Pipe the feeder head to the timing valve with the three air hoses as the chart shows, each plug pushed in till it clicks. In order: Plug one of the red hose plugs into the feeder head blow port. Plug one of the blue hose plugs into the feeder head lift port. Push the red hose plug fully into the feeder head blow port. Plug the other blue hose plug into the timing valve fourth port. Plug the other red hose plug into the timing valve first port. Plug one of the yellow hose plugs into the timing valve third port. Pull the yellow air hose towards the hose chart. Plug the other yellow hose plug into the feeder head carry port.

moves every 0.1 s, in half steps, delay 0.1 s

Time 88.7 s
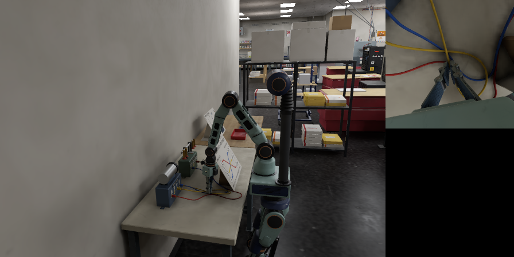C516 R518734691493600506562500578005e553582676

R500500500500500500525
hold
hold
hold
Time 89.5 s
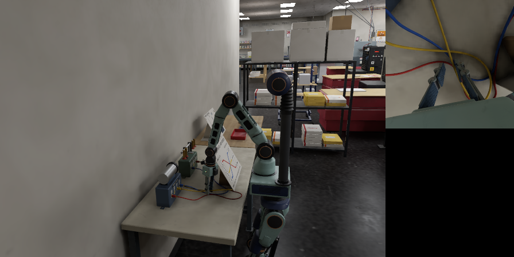C516 R518734691493600506562500578030e553582676

R488442509500498502500
R467428519503496503500
R448428534505496505500
R435444549508494507500
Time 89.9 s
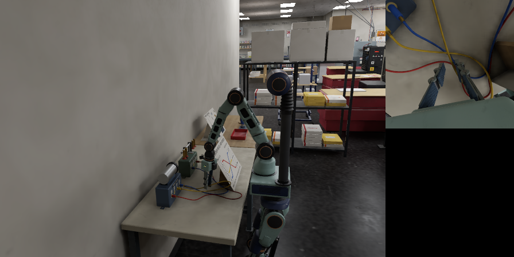C516 R515723693491599507561500579030e562576674

R427462561508494509500
R424476566506494511500
R425488568506494509500
R421496570506494509500
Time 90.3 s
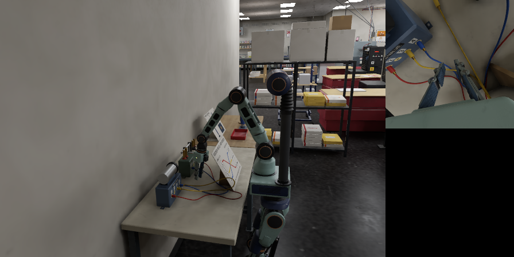C516 R499713706485598511557500582030e563576676

R421502568506494509500
R420508564506494509500
R417512561506494509500
R414518558504496509500
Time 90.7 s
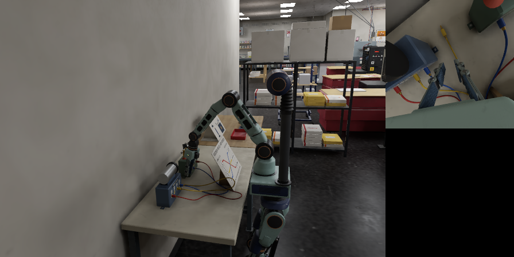C516 R482713721479597514554500584030e553583684

R411524554504496507500
R410532548504496507500
R416536539
R427538530503498503500
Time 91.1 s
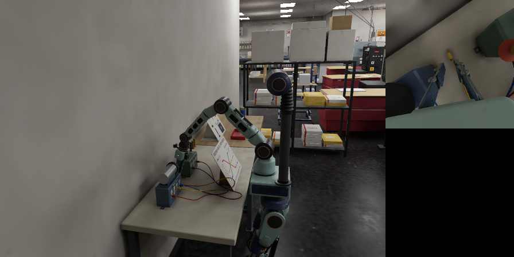C516 R463718733474595516551500586030e542595691

R443532521
R471518508501500504500
hold
hold
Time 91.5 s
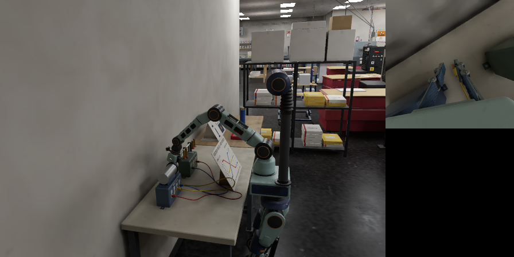C516 R451725738473595516550500586030e534605695

hold
hold
R514510497503494503500
R529520494504488507500
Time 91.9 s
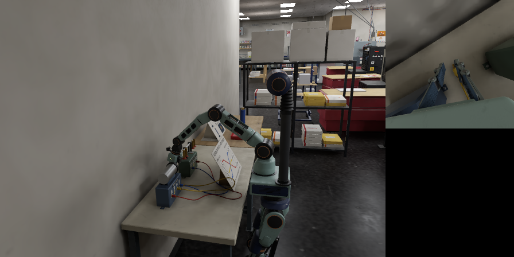C516 R451725737472595516550500586030e534605695

R537530492504484511500
R535534492504486511500
R527538492504490507500
R513534495503492503500
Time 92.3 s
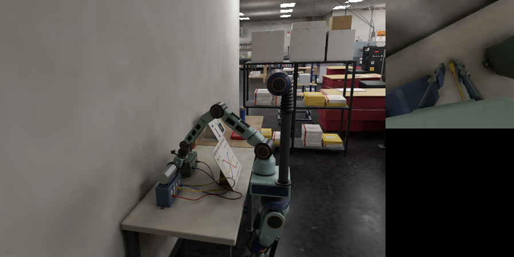C516 R458731736464592516541500591030e538602699

R507528496
R504520499
R500510500
hold
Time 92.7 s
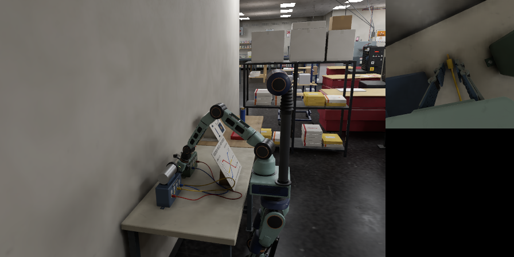C516 R460737735462591516538500592030e537604701

hold
R500504500500500500490
R500504500500500500490
R500504500500500500490
hold
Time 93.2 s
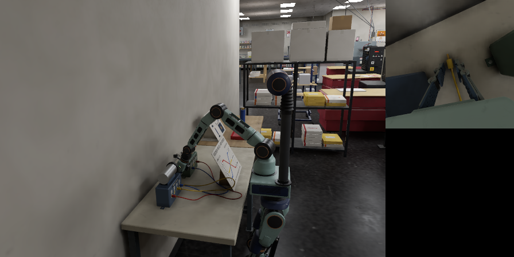C516 R460737735461591516538500592030e538604701

hold
hold
hold
R500504502500500500478
hold
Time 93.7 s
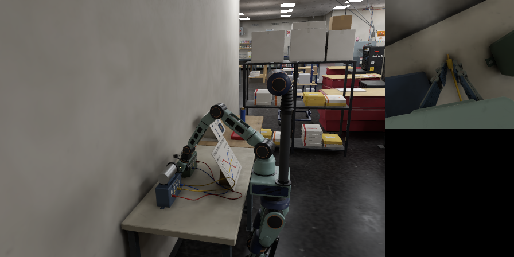C516 R460737735461591516538500592020e538604701

hold
hold
hold
hold
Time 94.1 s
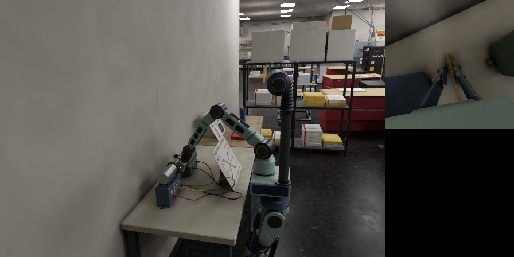C516 R460737735461591516538500593015e538604702

hold
R504474499500500498500
R514444497499500496500
R531428491496498491500
R550434485495496487500
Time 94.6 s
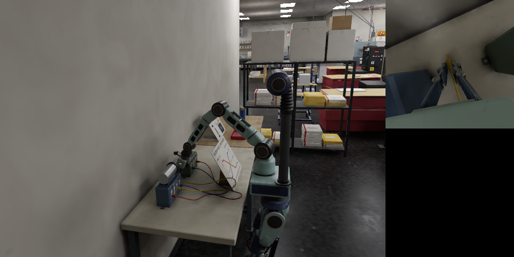C516 R463729734463592515538500593015e540600700

R564448484492494483500
R574458484491494479500
R582468492490492473500
R585476504490492473500
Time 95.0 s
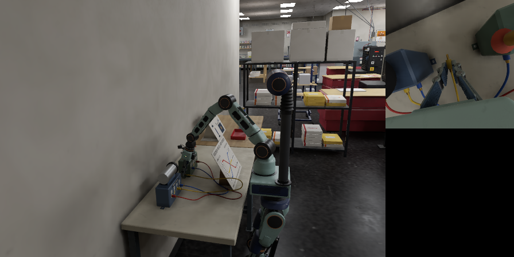C516 R477718731475596509534500594015e551589698

R574484531493492477500
R561490556494494483500
R546496572495496489500
R535498578498496492500
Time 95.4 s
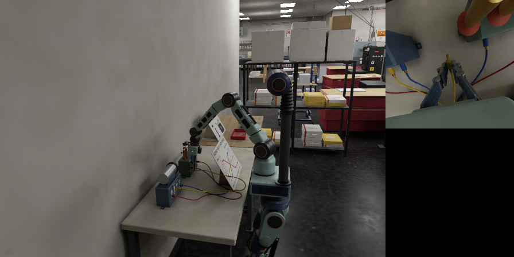C516 R492715740489599503529500596015e557587702

R530496583499496496500
R528498584
R526500582
R522500583502498502500
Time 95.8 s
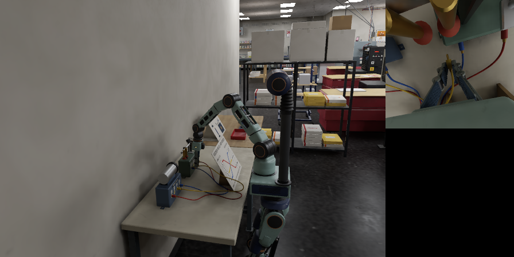C516 R499714758491600502527501596015e559590711

R523504587503498505500
R523510585504500509500
R518522574506502517500
R515534558507500523500
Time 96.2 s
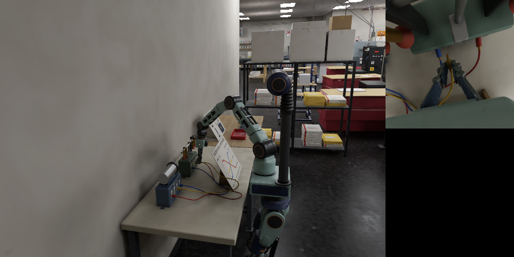C516 R504716776486599504526500597015e563595720

R510538535507500525500
R505532513507500523500
R500518502505500515500
hold
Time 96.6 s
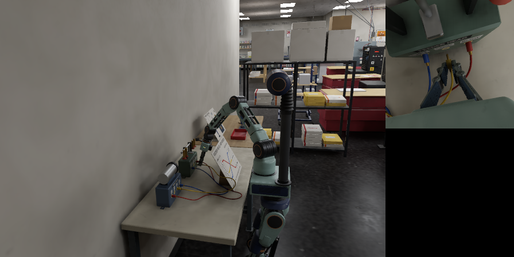C516 R506723783470595509526500596015e571597729

hold
hold
hold
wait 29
R491500504
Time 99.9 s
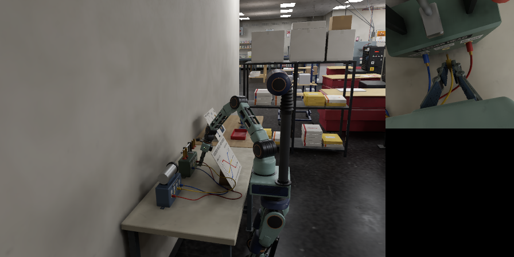C516 R506723783469594509526499596015e573597729

R481500506500498498500
R479502507
R481500506
R483498506500500502500
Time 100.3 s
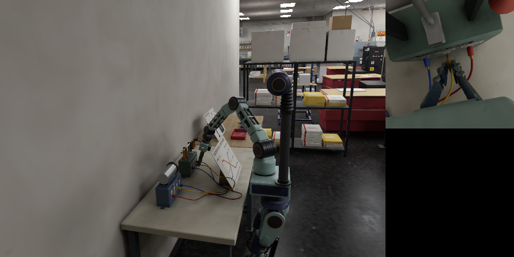C516 R503724784469595508525500597015e570599730

R481498506
R477498505503500503500
R473498506
R475498506503500505500
